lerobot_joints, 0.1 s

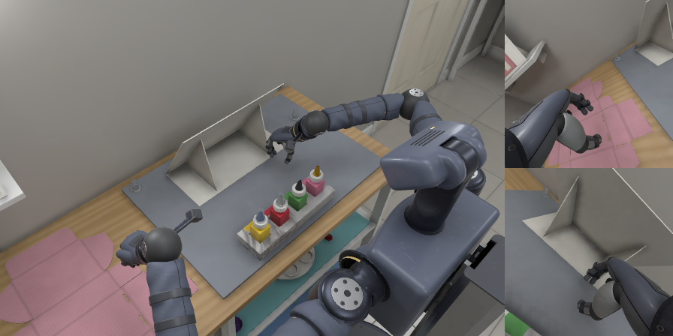R joints 86 42 -89 109 55 -70 63, 570 -122 976, 0 0 -100, 99 17 0, 39, tips 15 20 124, 24 74 125, 7 74 125, -10 40 66, -22 39 60. L joints 103 93 -80 119 80 -79 34, 442 441 1113, 0 0 -100, -99 -14 0, 48, tips 15 -15 125, 24 -78 126, 6 -78 125, -10 -41 66, -21 -39 59. Torso joints 692. Base. Camera -85 600 1985, 50 -45 -74, -67 -74 1
{"right_j1.pos": 86.3, "right_j2.pos": 42.1, "right_j3.pos": -89.1, "right_j4.pos": 108.6, "right_j5.pos": 54.8, "right_j6.pos": -69.9, "right_j7.pos": 62.7, "right_grip.pos": 41, "right_thumb_x.pos": 15.0, "right_thumb_y.pos": 19.7, "right_thumb_z.pos": 124.2, "right_index_x.pos": 23.6, "right_index_y.pos": 73.6, "right_index_z.pos": 125.2, "right_middle_x.pos": 6.5, "right_middle_y.pos": 73.7, "right_middle_z.pos": 125.1, "right_ring_x.pos": -10.2, "right_ring_y.pos": 40.0, "right_ring_z.pos": 66.2, "right_little_x.pos": -21.6, "right_little_y.pos": 39.0, "right_little_z.pos": 59.5, "left_j1.pos": 102.7, "left_j2.pos": 93.4, "left_j3.pos": -79.7, "left_j4.pos": 118.7, "left_j5.pos": 80.1, "left_j6.pos": -79.3, "left_j7.pos": 33.6, "left_grip.pos": 50, "left_thumb_x.pos": 15.3, "left_thumb_y.pos": -15.3, "left_thumb_z.pos": 124.6, "left_index_x.pos": 23.6, "left_index_y.pos": -77.9, "left_index_z.pos": 125.6, "left_middle_x.pos": 6.3, "left_middle_y.pos": -78.0, "left_middle_z.pos": 125.5, "left_ring_x.pos": -9.6, "left_ring_y.pos": -40.7, "left_ring_z.pos": 65.7, "left_little_x.pos": -21.1, "left_little_y.pos": -39.0, "left_little_z.pos": 59.3, "t1.pos": 692.2, "forward.pos": 0.0, "left.pos": 0.0, "turn_left.pos": 0.0}

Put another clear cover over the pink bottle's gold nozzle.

{"right_j1.pos": 84.6, "right_j2.pos": 46.2, "right_j3.pos": -88.5, "right_j4.pos": 103.5, "right_j5.pos": 55.9, "right_j6.pos": -65.7, "right_j7.pos": 56.5, "right_grip.pos": 41, "right_thumb_x.pos": 15.1, "right_thumb_y.pos": 19.8, "right_thumb_z.pos": 124.2, "right_index_x.pos": 23.5, "right_index_y.pos": 73.7, "right_index_z.pos": 125.2, "right_middle_x.pos": 6.5, "right_middle_y.pos": 73.7, "right_middle_z.pos": 125.0, "right_ring_x.pos": -10.3, "right_ring_y.pos": 39.9, "right_ring_z.pos": 65.8, "right_little_x.pos": -20.9, "right_little_y.pos": 39.0, "right_little_z.pos": 58.9, "left_j1.pos": 101.9, "left_j2.pos": 94.0, "left_j3.pos": -80.5, "left_j4.pos": 119.2, "left_j5.pos": 79.4, "left_j6.pos": -77.8, "left_j7.pos": 33.8, "left_grip.pos": 49, "left_thumb_x.pos": 15.1, "left_thumb_y.pos": -15.1, "left_thumb_z.pos": 124.6, "left_index_x.pos": 23.6, "left_index_y.pos": -77.7, "left_index_z.pos": 125.6, "left_middle_x.pos": 6.4, "left_middle_y.pos": -78.6, "left_middle_z.pos": 125.6, "left_ring_x.pos": -9.6, "left_ring_y.pos": -40.8, "left_ring_z.pos": 65.8, "left_little_x.pos": -20.9, "left_little_y.pos": -38.9, "left_little_z.pos": 59.3, "t1.pos": 700.6, "forward.pos": 0.0, "left.pos": 0.0, "turn_left.pos": 0.0}
